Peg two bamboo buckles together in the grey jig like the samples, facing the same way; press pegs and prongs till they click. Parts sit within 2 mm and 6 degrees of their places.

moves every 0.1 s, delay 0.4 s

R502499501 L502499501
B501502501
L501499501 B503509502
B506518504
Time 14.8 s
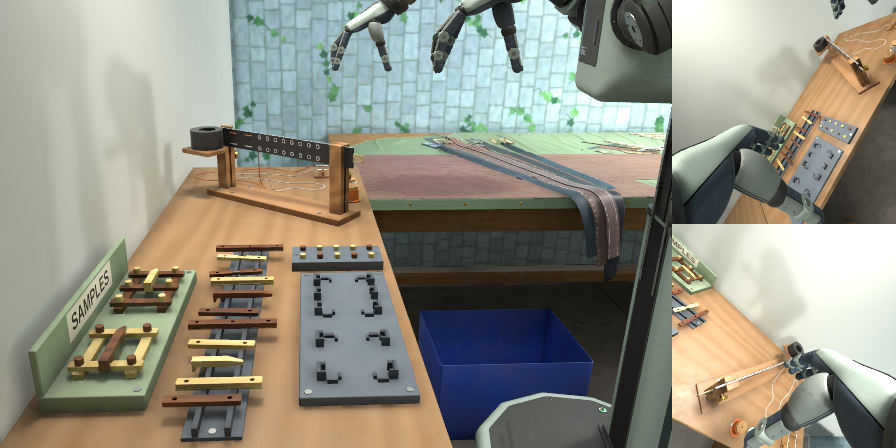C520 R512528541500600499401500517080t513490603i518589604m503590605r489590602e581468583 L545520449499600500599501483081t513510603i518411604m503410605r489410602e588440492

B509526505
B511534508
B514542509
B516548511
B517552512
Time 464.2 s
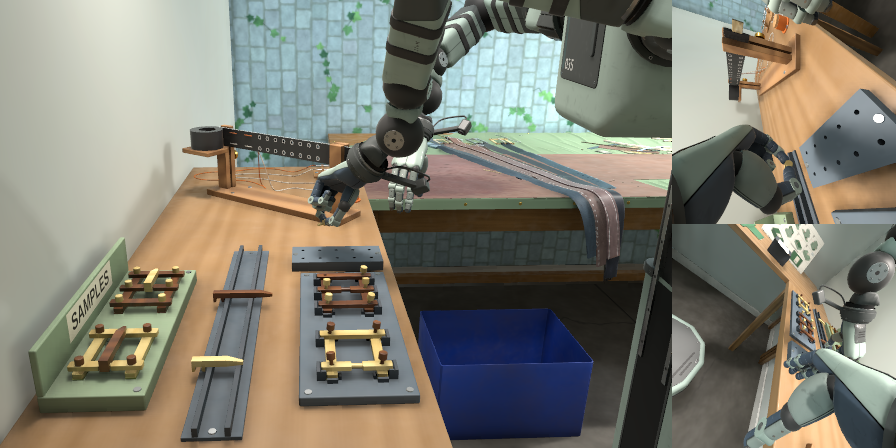C520 R535586514500600500461500408080t513490603i518589604m503590605r489590602e580503584 L493586477458588477547499412000t514471590i515453592m505463557r492465551e526486424

L496499497510500484500
L495499496509499484500
L496500496509499484500
L496499497510499484500
L496500497510499484500
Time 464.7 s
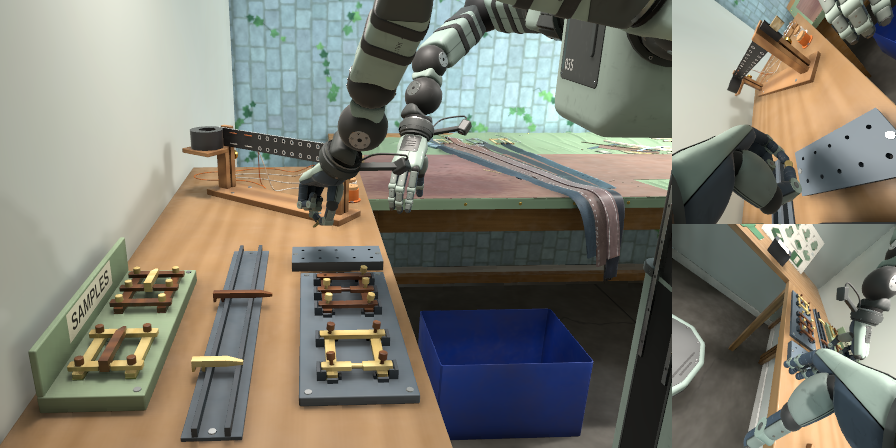C520 R535586514500600500461500408080t513490603i518589604m503590605r489590602e580503585 L491586477486599493548501412000t514471590i515453592m505463557r492465551e523487411

L496500497510499485500
L496500497510499485500
L495500496510499484500
L496500497510499484500
L496501497509499484500
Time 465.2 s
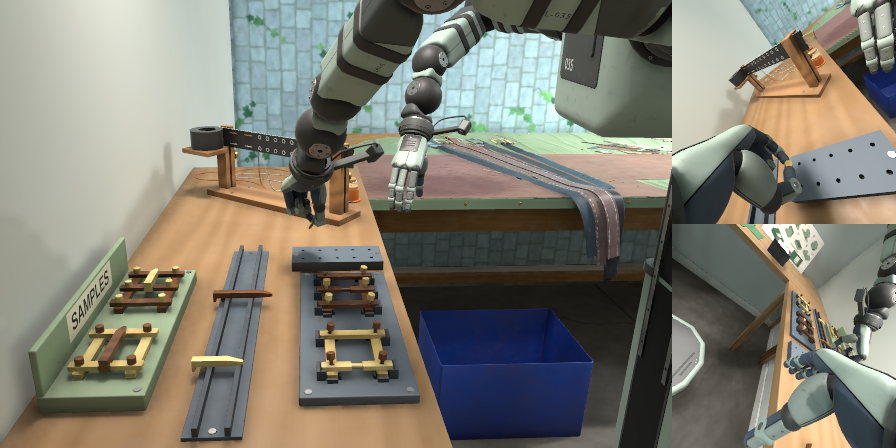C520 R535586514500600500461500408080t513490603i518589604m503590605r489590602e580503585 L490586476516598510550501413000t514471590i515453592m505463557r492465551e522494402

L497501497509499484500
L497503497510499484500
L497507496510499485500
L497513497508499487500
L498518498506499490500
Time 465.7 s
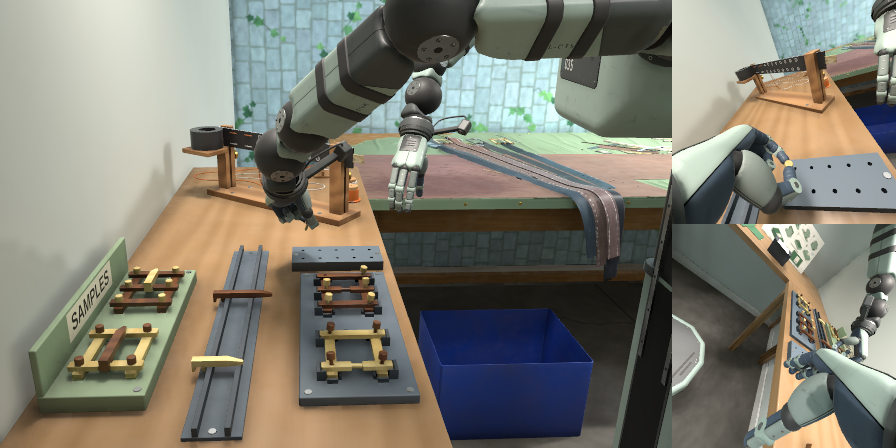C520 R535586514500600500461500408080t513490603i518589604m503590605r489590602e580503585 L488586476543586526552501414000t514471590i515453592m505463557r492465551e522506399

L500519498505499493500
L501515498503499496500
L502510499501500498500
L502504499
hold
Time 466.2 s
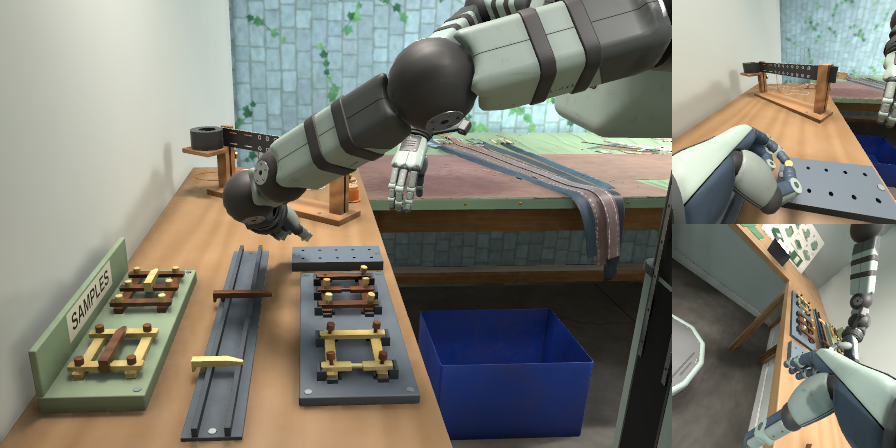C520 R535586514500600500461500408080t513490603i518589604m503590605r489590602e580503585 L486591475562568539553500415000t514471590i515453592m505463557r492465551e524523404

hold
hold
hold
hold
hold
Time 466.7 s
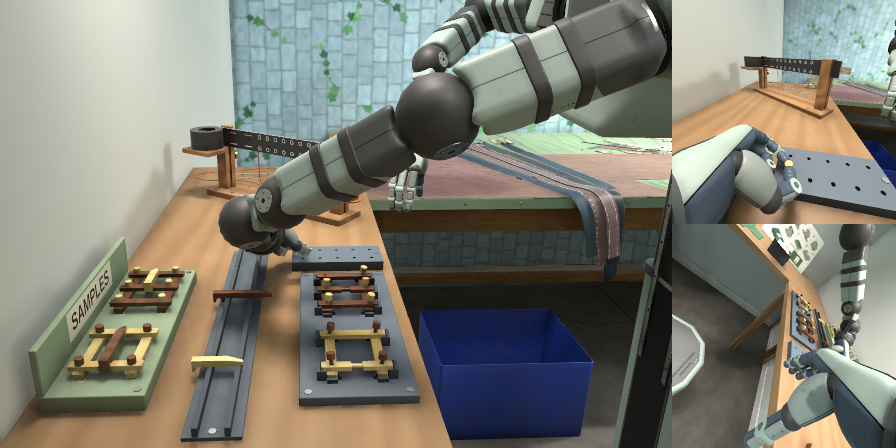C520 R535586514500600500461500408080t513490603i518589604m503590605r489590602e580503585 L486596475565565540553500415000t514471590i515453592m505463557r492465551e526531409

L502499499
L502501499
L502502499
L502502500
L501501499
L502501499
L502501499
L502501499
L502501499
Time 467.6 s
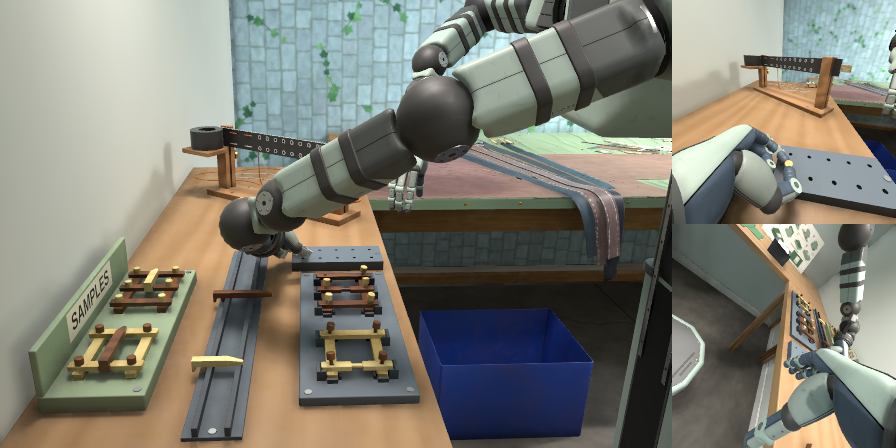C520 R535586514500600500461500408080t513490603i518589604m503590605r489590602e580503585 L486597475565565540553500415000t514471590i515453592m505463557r492465551e527532410

L502501499
L502501499
L502501499
hold
L502500498
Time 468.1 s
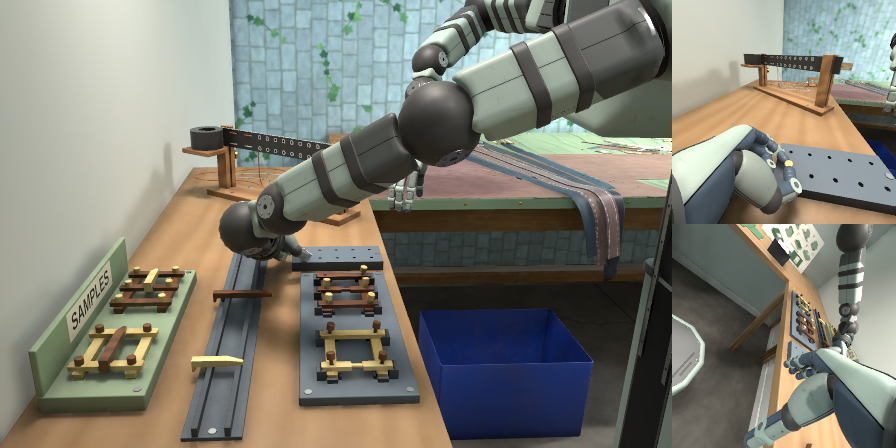C520 R535586514500600500461500408080t513490603i518589604m503590605r489590602e580503585 L486598475565565540553500415000t514471590i515453592m505463557r492465551e527533411

hold
hold
hold
hold
Lt500499499i500502499
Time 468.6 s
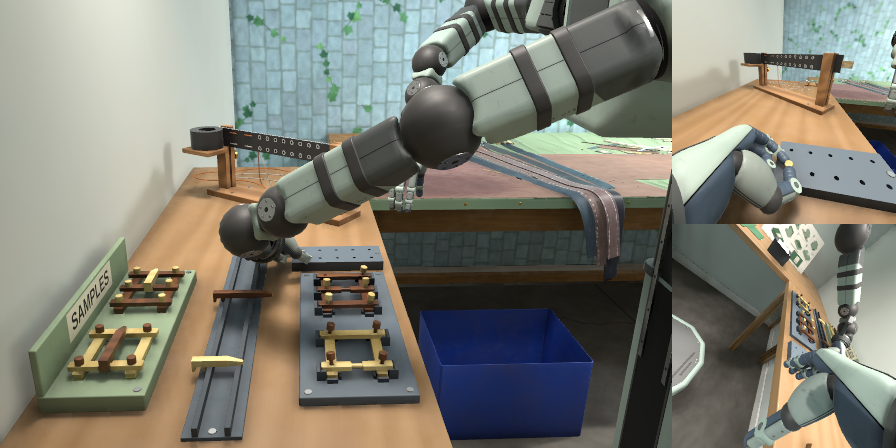C520 R535586514500600500461500408080t513490603i518589604m503590605r489590602e580503585 L486599475565565540553500415000t514471590i515453592m505463557r492465551e528534412

Lt500499500i500501500
Lt500501500i500499500
hold
Lt500502500i500498500
hold
Lt500504500i499496500
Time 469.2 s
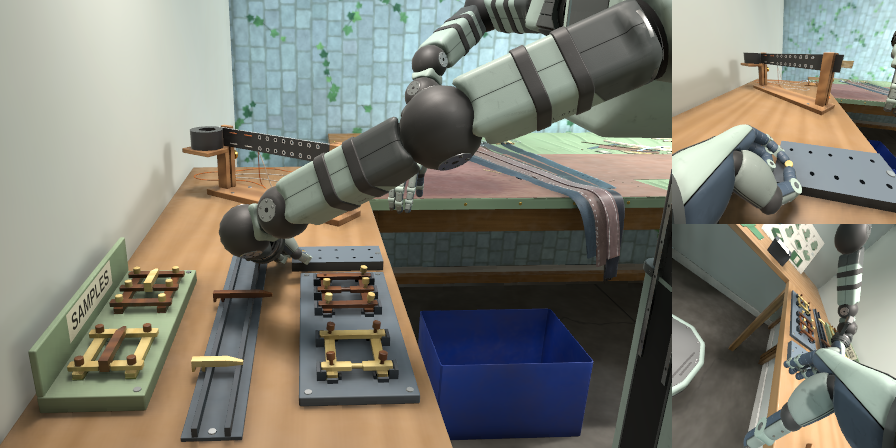C520 R535586514500600500461500408080t513490603i518589604m503590605r489590602e580503585 L486599475565565540553500415001t514471590i515453592m505463557r492465551e528534412

Lt500503500i499495499m500500503r500501502
Lt500501500m500500504r500501503
Li500498500m500500504r500501504
L502498499m500500502
L502496499m500500502
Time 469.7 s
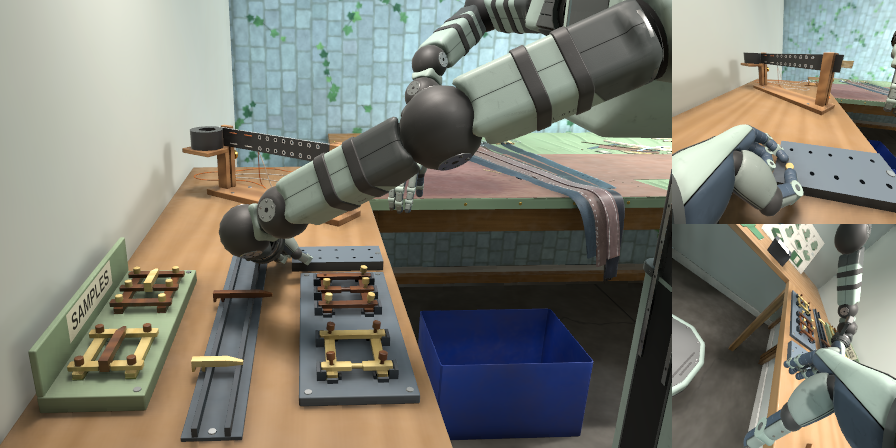C520 R535586514500600500461500408080t513490603i518589604m503590605r489590602e580503585 L486599475565565540553500415006t514475590i515449592m505463557r492465551e528534412

L502494499
L502492499
L502488499
L502482499
L501477498
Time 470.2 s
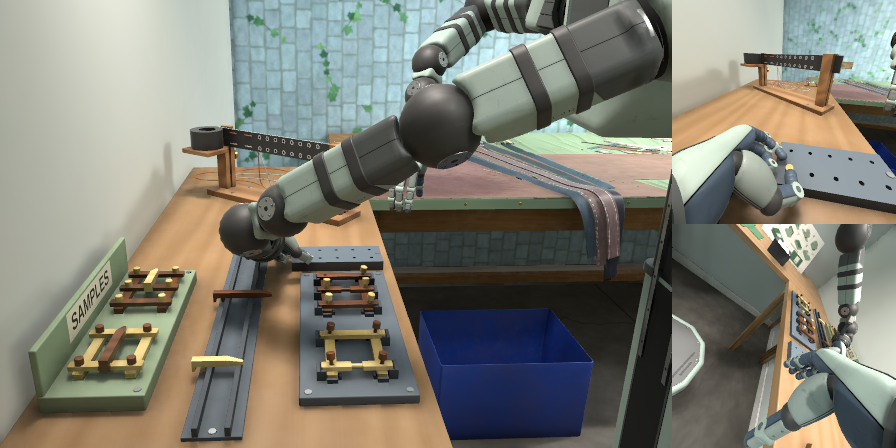C520 R535586514500600500461500408080t513490603i518589604m503590605r489590602e580503585 L486598475565565540553500415008t514475590i515446592m505464562r492467555e528534412

L502474499500501502500
L502476499499503505500
L502483500497505509500
L502489500496507512500
L502494500496508514500
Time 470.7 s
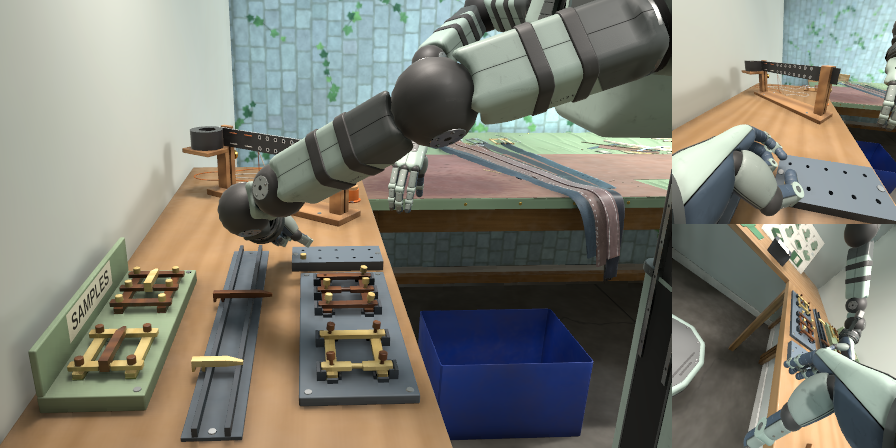C520 R535586514500600500461500408080t513490603i518589604m503590605r489590602e580503585 L486590475565565540553500415008t514475590i515446592m505464562r492467555e525526406

L502497499496509515500
L502498499495509515500
L502498499495509515500
L503498500495509515500
L503499500495508515500
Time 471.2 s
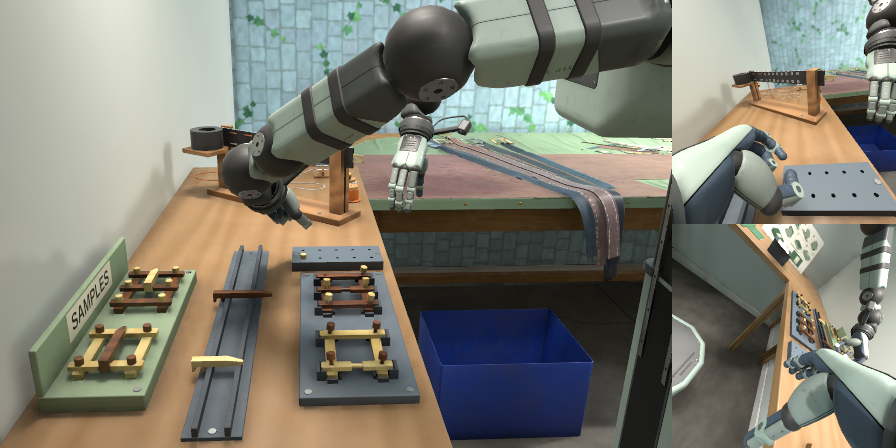C520 R535586515500600500461500408080t513490603i518589604m503590605r489590602e580503585 L486584475554579529543504410008t514475590i515446592m505464562r492467555e522514403

L502498499495508515500
L502498499495509515500
L503499499495509516500
L503500499495509515500
L503500499496509514500
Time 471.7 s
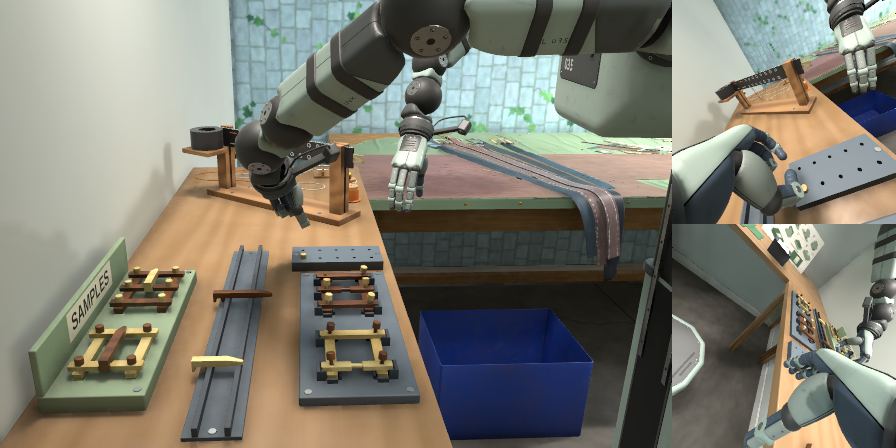C520 R535586514500600500461500408080t513490603i518589604m503590605r489590602e580503585 L486585474534593515526505404008t514475590i515446592m505464562r492467555e521504405

L502501499496507513500
L502502499497506510500
L502502499498504507500
L502502499499502504500
L502501499499501502500
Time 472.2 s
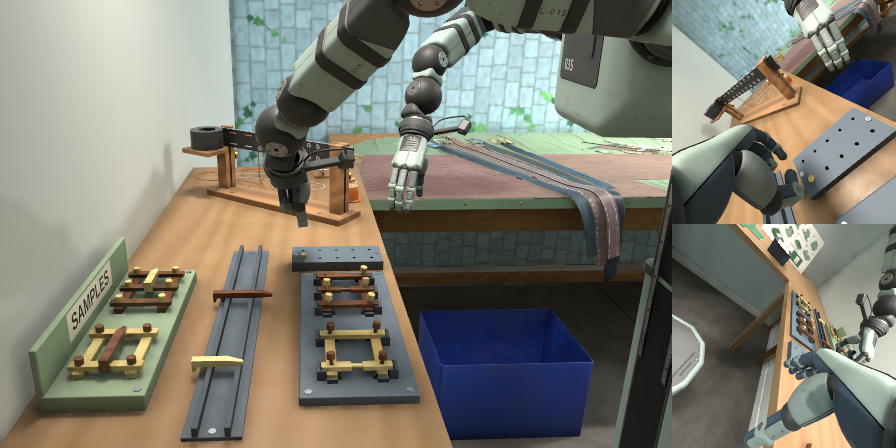C520 R535586515500600500461500408080t513490603i518589604m503590605r489590602e580503585 L486585474509600503509502400008t514475590i515446592m505464562r492467555e522494409

hold
L501500499
hold
hold
hold
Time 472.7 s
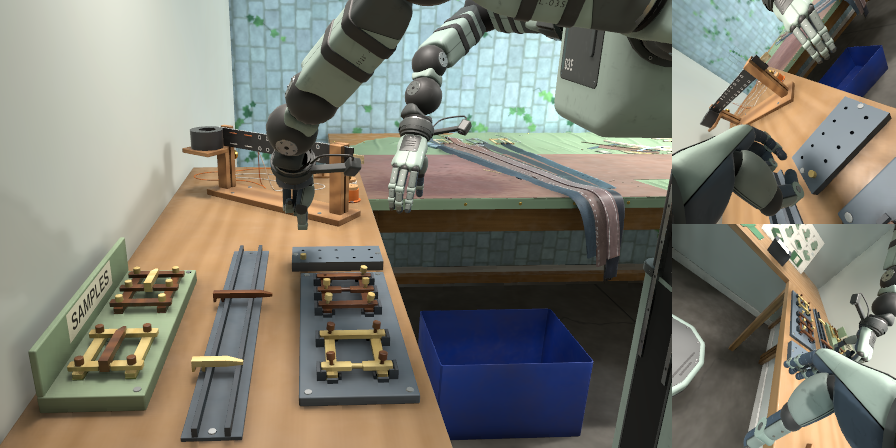C520 R535586514500600500461500408080t513490603i518589604m503590605r489590602e580503585 L486586474499600500504500400008t514475590i515446592m505464562r492467555e522491411

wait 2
Lt500500501i500500501
Lt501505506i499493507m499500508
Lt500517513i501480513m499492526
Lt499529512i501473511m499469539
Lt500529507i504476505m500450533
Lt499519501i504487500m501462517
Lt499509499i504493499m501476503
Lm501489499
hold
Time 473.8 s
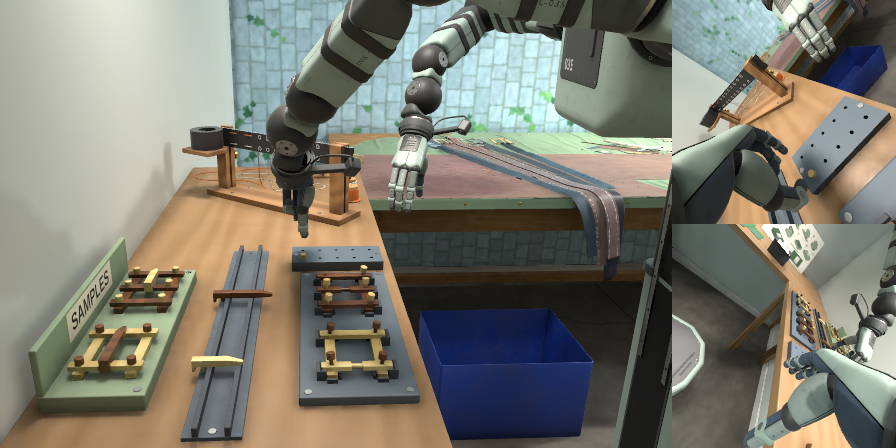C520 R535586514500600500461500408080t513490603i518589604m503590605r489590602e580503585 L486586474500600500504500400037t514491603i515426605m504456589r492467555e522491411

Lt499496501i501503501m500505500
Lt499493501i500506501m500510500
L500501499t500490501i500509500m500512500
L499503499t500489500i500509499m500511500
L499506499t500489500m500511500
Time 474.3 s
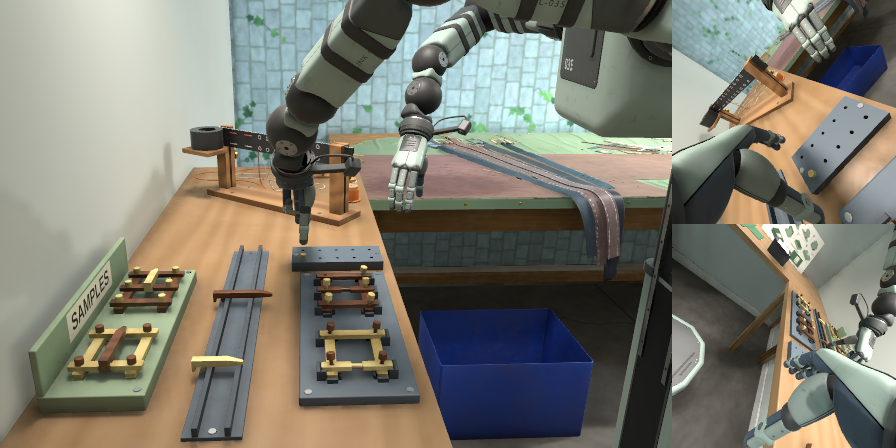C520 R535586514500600500461500408080t513490603i518589604m503590605r489590602e580503585 L486586474500600500504500400081t513510603i520412605m505412605r492467555e522491411

L499510499t500489500i500505499m500511500
L500513499t500489500i500507500m500511500
L500512499t500489500i500510500m500511500
L500508499t500490500i500511500m500511500
Lt500490500i500511500m500505500
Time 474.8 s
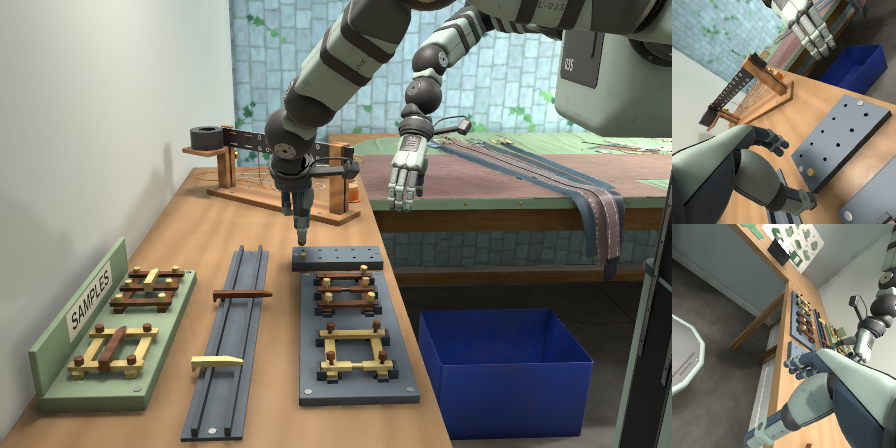C520 R535586514500600500461500408080t513490603i518589604m503590605r489590602e580503585 L485588474500600500504500400057t513496605i520425605m505428605r492467555e522493412

Lt500491500i500511500m500505500
Lt500496500i500505500
Lt500497500i500505500
Lt500497499i500501500m500502499
L501500499t500499500m500501500
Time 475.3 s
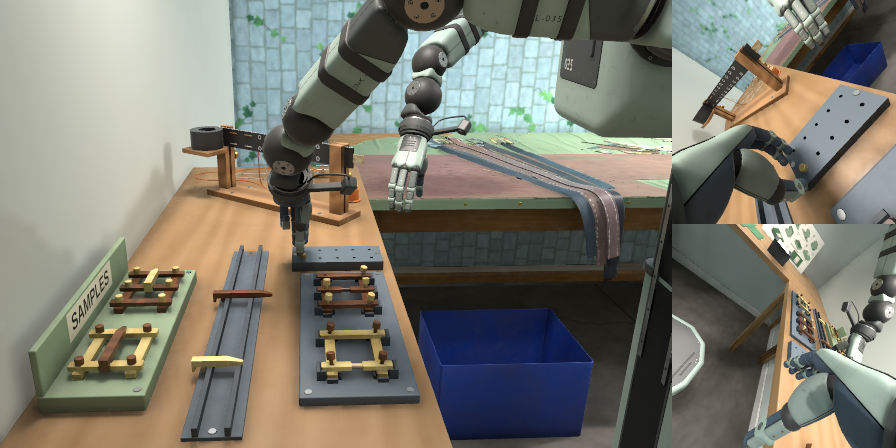C520 R535586514500600500461500408080t513490603i518589604m503590605r489590602e580503585 L484593474500600499504500400027t513481605i520438605m505444605r492467555e522498413

Lt500499500i500501500
Lm500499500
hold
Li500501500
L502501499
L503504499
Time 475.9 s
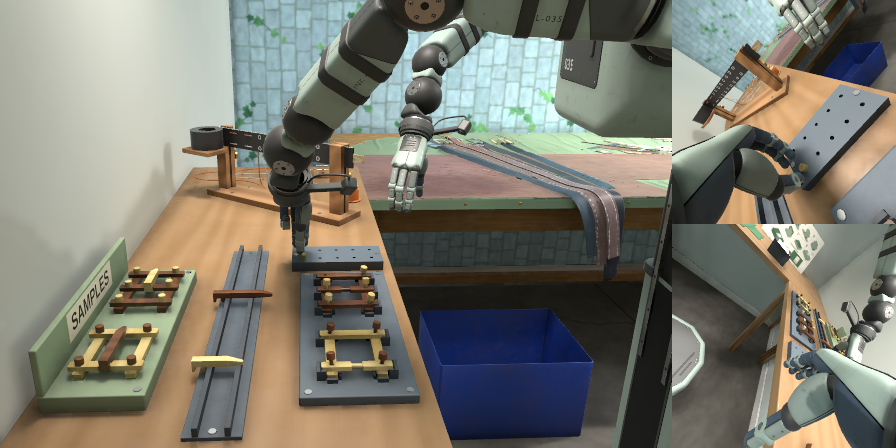C520 R535586514500600500461500408080t513490603i518589604m503590605r489590602e580503585 L484593474499600500504500400016t513475605i520445605m505447605r492467555e522498413

L503507499
L502508499
L501507499
L501504499
hold
L501501499
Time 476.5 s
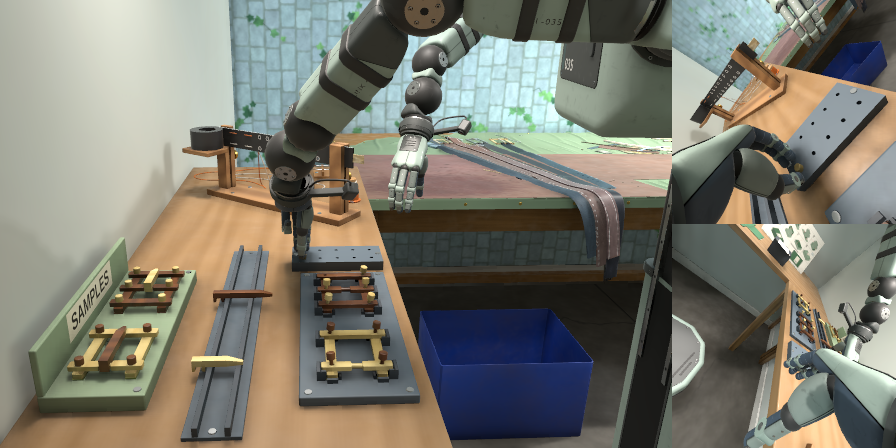C520 R535586514500600500461500408080t513490603i518589604m503590605r489590602e580503585 L485595474500600500504500400016t513475605i520447605m505446605r492467555e522499413

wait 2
L501501498500501500500t500499500i500502500m500502500
L501501498500502500500i500504500m500504500
Li500505500m500504500
L501501498500501500500i500505500m500504500
Li500506500m500504500
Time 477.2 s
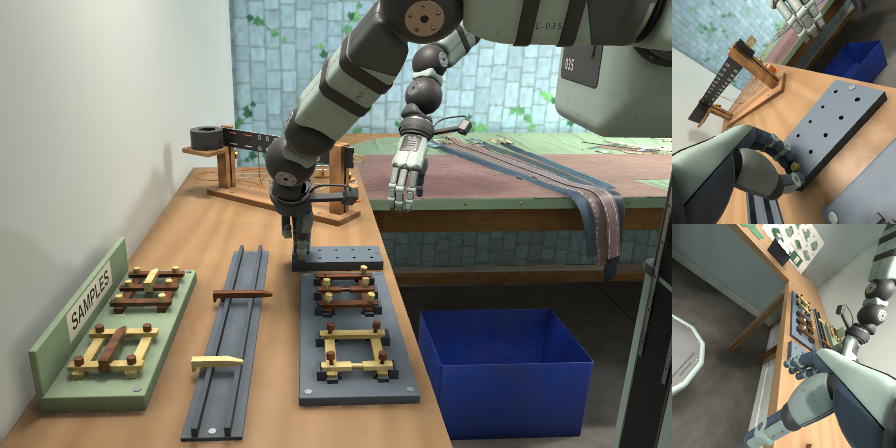C520 R535586514500600500461500408080t513490603i518589604m503590605r489590602e580503585 L485597474499600500503500400016t513475605i520447605m505446605r492467555e522501414

L501501498i500506500m500505501
Li500507499m500505500
Lm500505500
Lt500494499m500501499
Lt501491497i498504498m500501498r500500498
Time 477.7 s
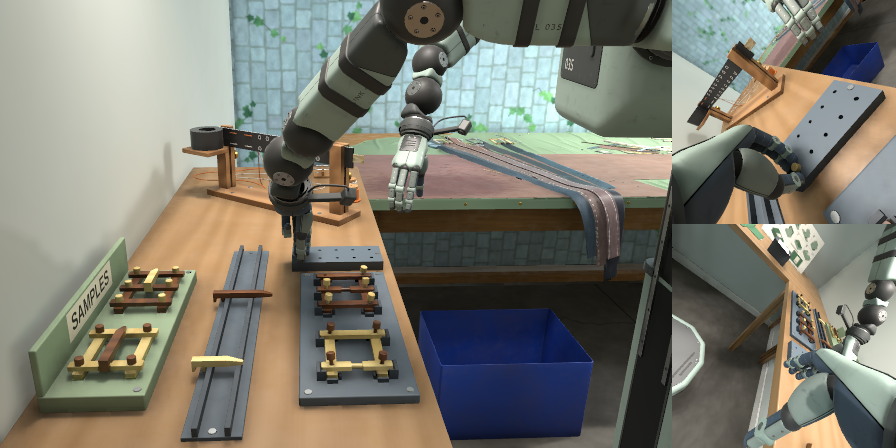C520 R535586515500600500461500408080t513490603i518589604m503590605r489590602e580503585 L485596474499600500501500400010t513475605i520452606m505452605r492467555e522501414

hold
L501501498t501492498i498505498m500502499r500500497
L501499498t501494499
L501498498r500500498
L501496498i499507498r500500498
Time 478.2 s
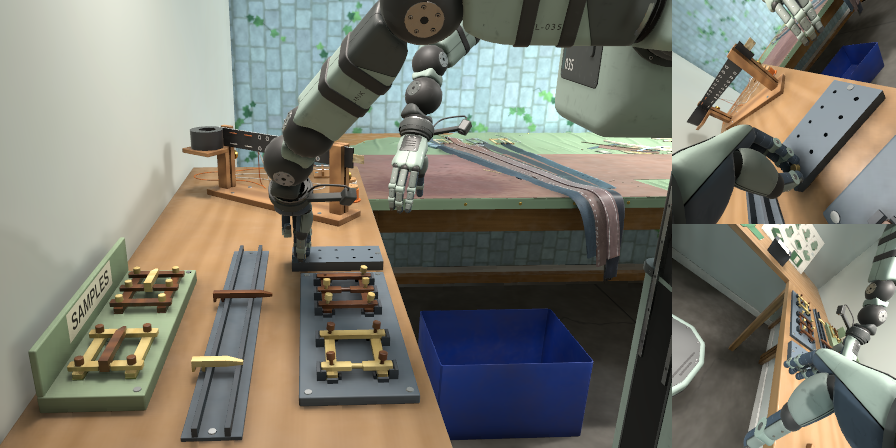C520 R535586514500600500461500408080t513490603i518589604m503590605r489590602e580503584 L485597474499600500501500400003t512471604i520455606m505457604r492466554e522501414

L501493498
L501492499
L501492499r500499498
L501493499
L501495499
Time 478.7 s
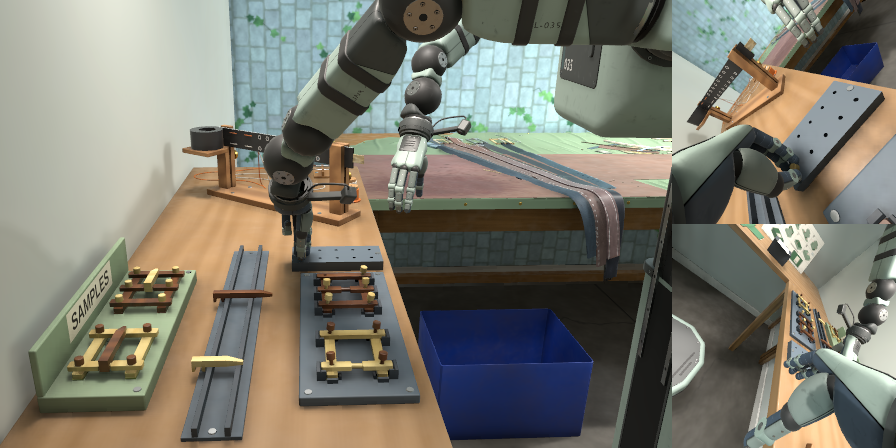C520 R535586514500600500461500408080t513490603i518589604m503590605r489590602e580503584 L485596474500600500501500400001t512470604i521455606m505458604r492466551e522500414

hold
Lr500499499
hold
hold
L501497499
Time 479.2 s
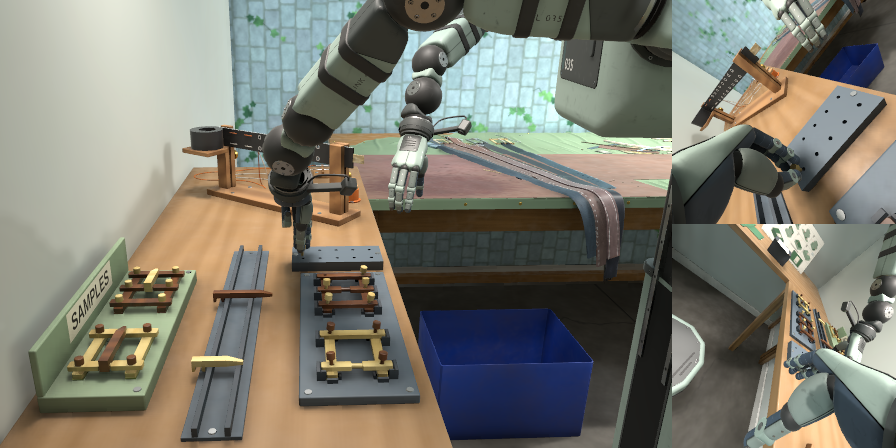C520 R535586514500600500461500408080t513490603i518589604m503590605r489590602e580503585 L485593474500600500501500400001t512470604i521456606m505458604r492465548e522498413

L501492499
L501487499
L502485498
L504486493
L506488486
L510493478
L513497472500499501500
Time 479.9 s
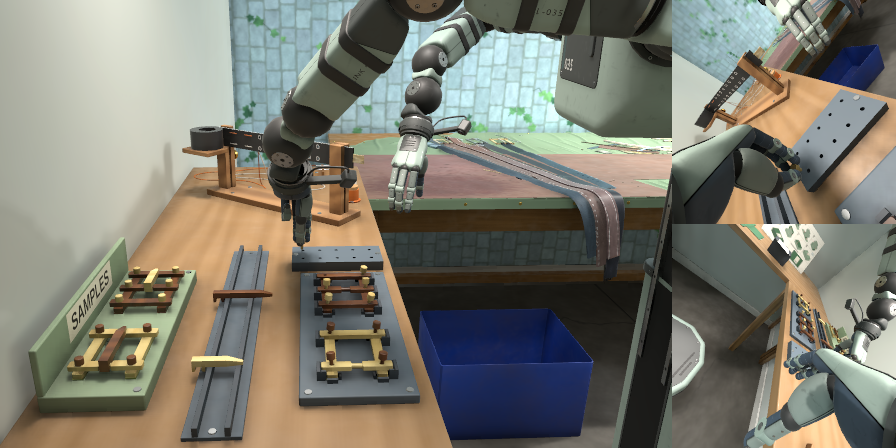C520 R535586514500600500461500408080t513490603i518589604m503590605r489590602e580503585 L485589474499600500501500400001t512470604i521456606m505458604r492465548e522495413

L513500469
L513502470
L512506473
L510508479500499500500
L507509485
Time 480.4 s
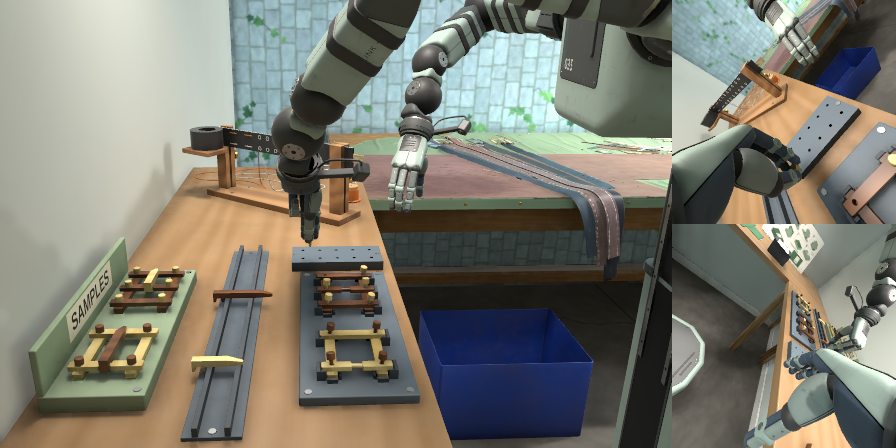C520 R535586514500600500461500408080t513490603i518589604m503590605r489590602e580503585 L489585464499600500502500400001t512470604i521456606m505458604r492465548e523488406

L505508491
L503505496
hold
L501500499
hold
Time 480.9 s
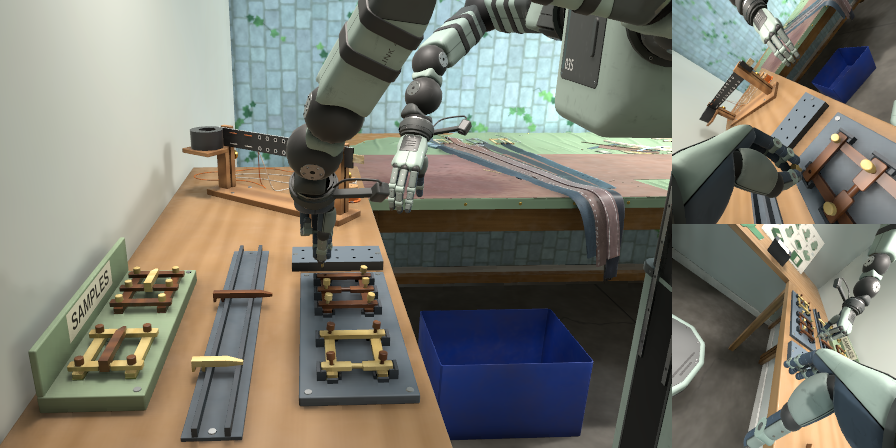C520 R535586514500600500461500408080t513490603i518589604m503590605r489590602e580503585 L494589453499600500504500400001t512470604i521456606m505458604r492465548e524486398

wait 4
L501500499
L502502499
L502503499
L502502499
L501501499
L501502499
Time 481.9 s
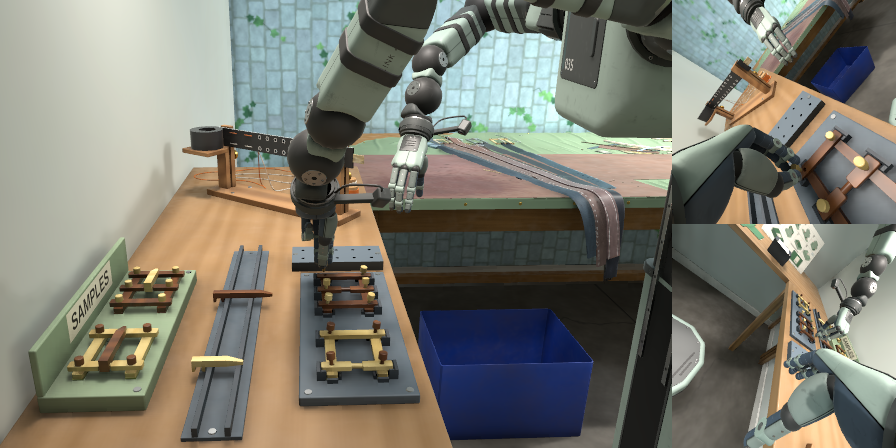C520 R535586514500600500461500408080t513490603i518589604m503590605r489590602e580503585 L494590452499600500504500400001t512470604i521456606m505458604r492465548e524487397

L501502499
L501501499
L501501499
hold
hold
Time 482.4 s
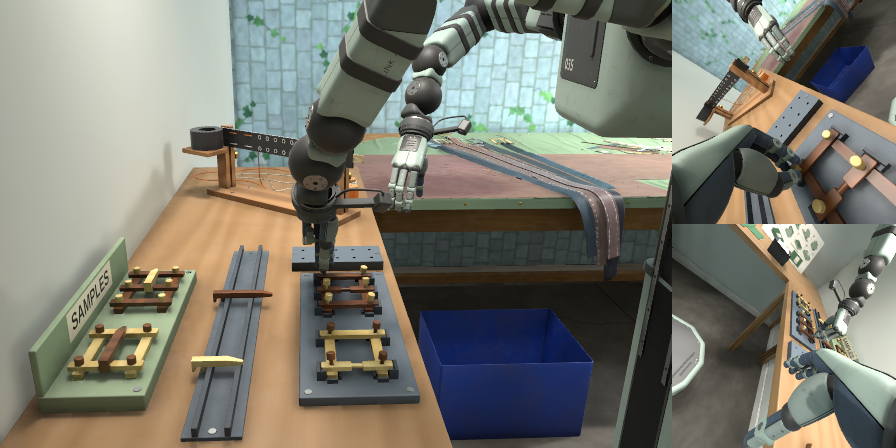C520 R535586514500600500461500408080t513490603i518589604m503590605r489590602e580503585 L494592452499600500503500400001t512470604i521456606m505458604r492465548e524488398

hold
Lt502490497m500502499
L501500498t502489496i497508497m500503499
Lt502488496
L502501498m499503499r500499499
L502501498
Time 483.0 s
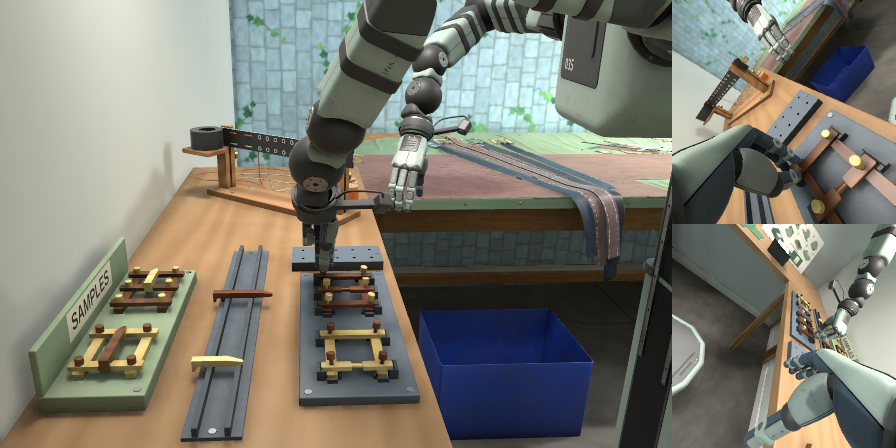C520 R535586514500600500461500408080t513490603i518589604m503590605r489590602e580503585 L494592452499600500503500400001t512470604i521456606m505458604r492465548e523489398

hold
hold
L500500498
hold
hold
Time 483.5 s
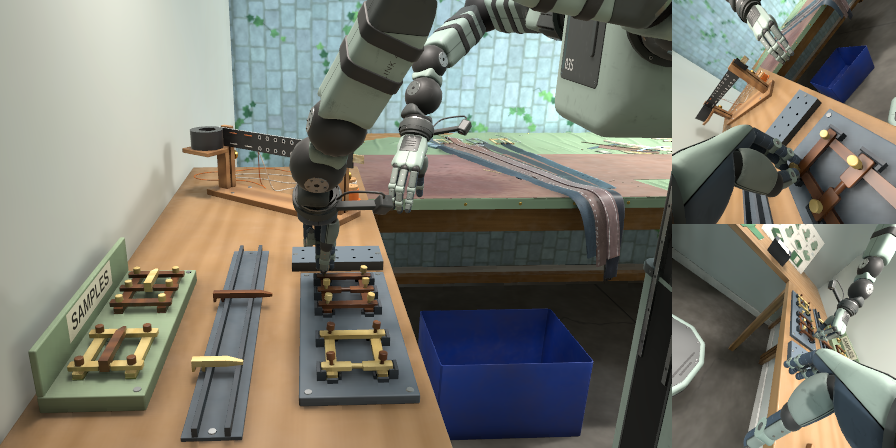C520 R535586514500600500461500408080t513490603i518589604m503590605r489590602e580503585 L495593452499600500503500400000t511468603i521455606m505460603r492464547e523489398

hold
L501501499
L501502499
L501503499
L501504499
L501504498
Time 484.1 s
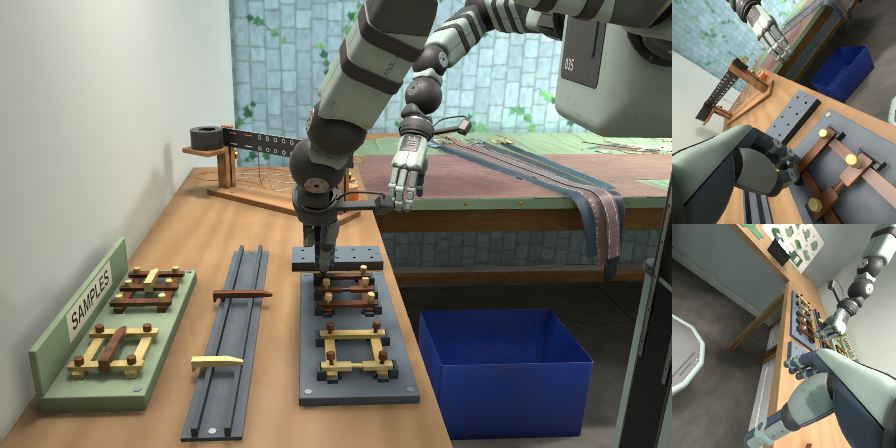C520 R535586514500600500461500408080t513490603i518589604m503590605r489590602e580503585 L495592452499600500503500400000t511468603i521455606m504460603r492464547e523489397

L501504498
hold
L501502498
hold
hold
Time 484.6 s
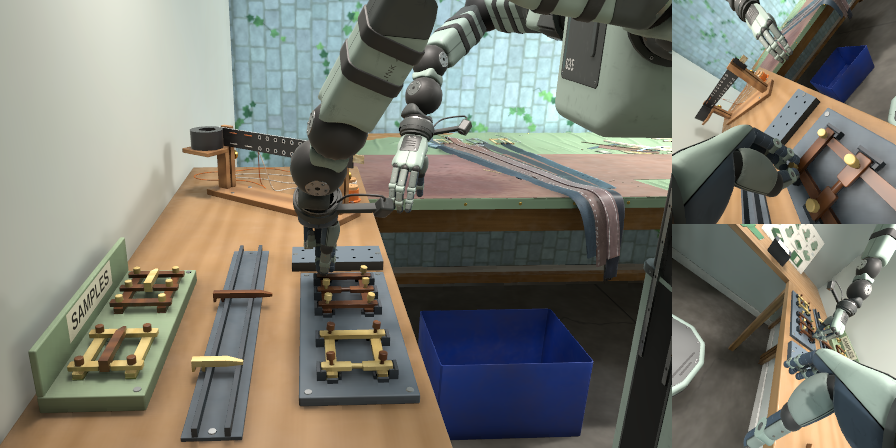C520 R535586514500600500461500408080t513490603i518589604m503590605r489590602e580503585 L495593452499600500503500400000t511467603i521455606m504460603r492464547e523489398

Lm500501499
Lt502498499i498503498m501495500r500501503
Lt502505501i500495499m501489502r500502506
Lt502508501i499492499m501487502
Lt501508502i499493499m500488503r500501505
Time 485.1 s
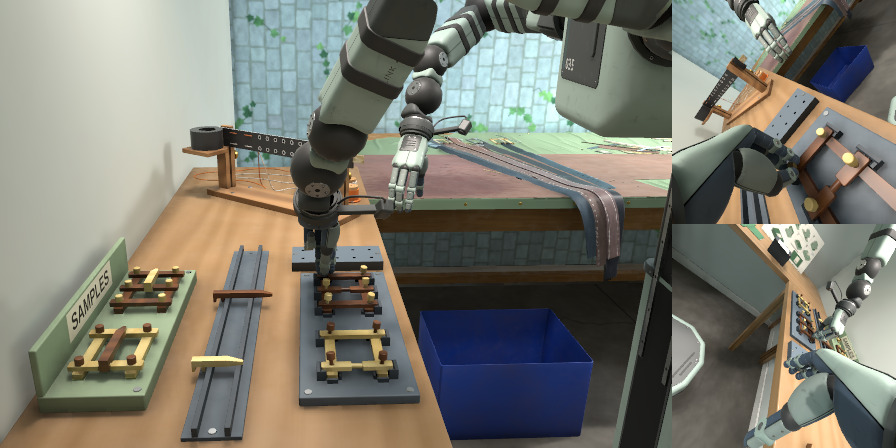C520 R535586514500600500461500408080t513490603i518589604m503590605r489590602e580503584 L495594452499600500503500400000t511467603i521455606m504460603r492464547e523490397

Lt500505501i498495499m500490502r500501504
Li499498500m500496501
Li500500501m500499500
L501498499m500502500
L501496499i500501500
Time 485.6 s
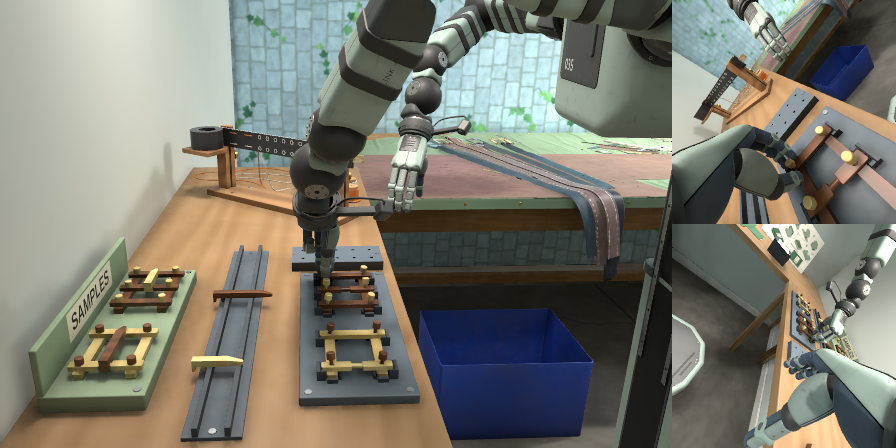C520 R535586514500600500461500408080t513490603i518589604m503590605r489590602e580503585 L495594451499600500504500400014t513474604i520447605m505447605r492466554e523490397

L501493499
L501489499
L501487499
L501487499
L501489499
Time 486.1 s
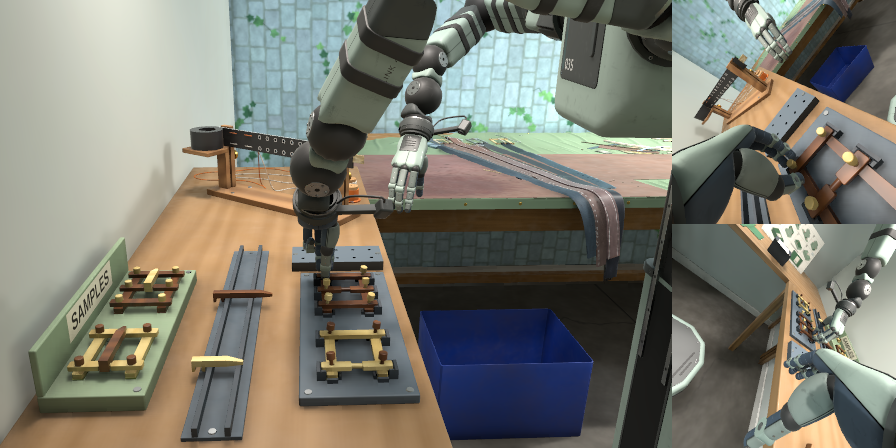C520 R535586514500600500461500408080t513490603i518589604m503590605r489590602e580503585 L495593451499600500503500400017t513475605i520446606m505446606r492467556e523489397

L501492499
L501496499
hold
hold
hold
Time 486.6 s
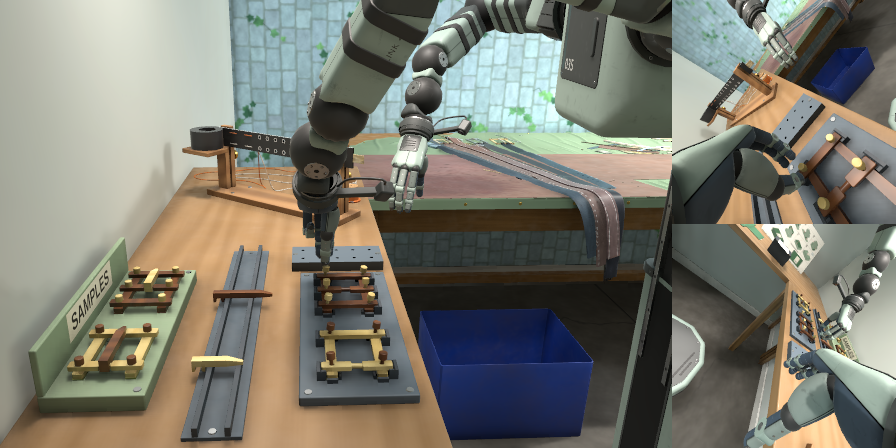C520 R535586514500600500461500408080t513490603i518589604m503590605r489590602e580503585 L495588451499600500504500400016t513475605i520446605m505446606r492466556e525485397

Lt502499500i501497500
Lt520491498i502485501m500490503r500500504
Lt537475489i503458494m501467503r499495525
Lt539460475i502447485m500443493r496463544
Lt521453465i500454479m498440479r492425530
Lt498459467i499473481m498460479r491420501
Lt490475479r499446482
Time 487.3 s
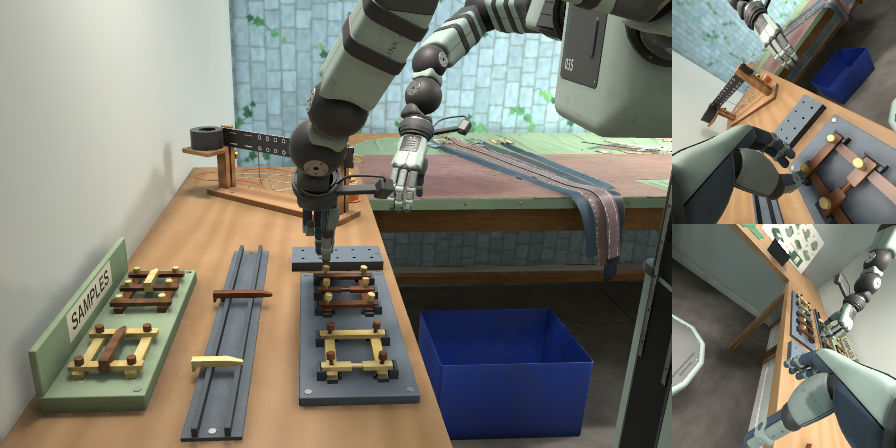C520 R535586514500600500461500408080t513490603i518589604m503590605r489590602e580503585 L495587451499600500504500400018t518473605i521442606m505444606r492467557e525484397

Lt496491492i500502502m500499499r502486492
Lt501503503i499535517m500521514r503504503
Lt499514513i496572504m500561515r503542516
Lt489522519i495575469m500585483r505577495
Lt479524516i497546453m501566453r505574462
